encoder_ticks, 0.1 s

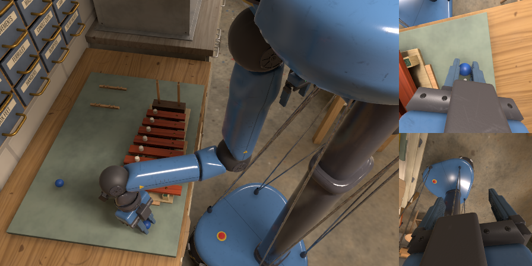R joints 4 -40 142 0 -102 1, 195 -223 127, 0 0 -100, -7 -100 0, 94. L joints 69 -6 104 -14 -111 130, 130 481 53, -29 -14 -95, -38 92 -2, 26. Torso joints 770. Base. Camera -204 589 930, 46 -40 -79, -61 -79 4
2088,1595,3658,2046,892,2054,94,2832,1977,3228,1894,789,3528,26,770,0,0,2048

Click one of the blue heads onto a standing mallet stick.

2087,1596,3658,2046,891,2055,94,2767,2009,3233,1908,782,3407,0,770,0,0,2048
